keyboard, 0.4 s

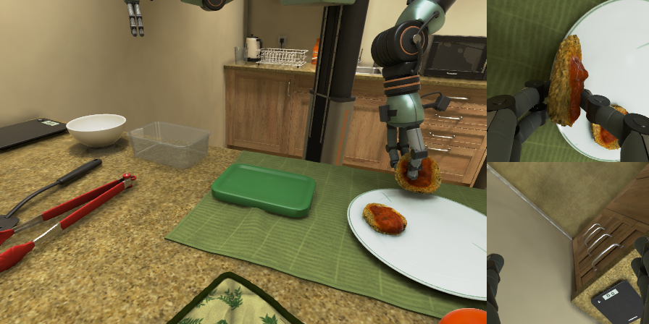R -397 31 1148, 0 100 0, 43 0 -90, 126, tips 0 -75 146, 12 74 147, -12 74 147. L 331 248 495, 21 94 -26, -9 -24 -97, 11, tips 0 16 146, 12 -12 146, -12 -11 146. Camera 320, 1 44 90, 100 -2 0

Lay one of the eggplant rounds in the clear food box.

L> r1 x10
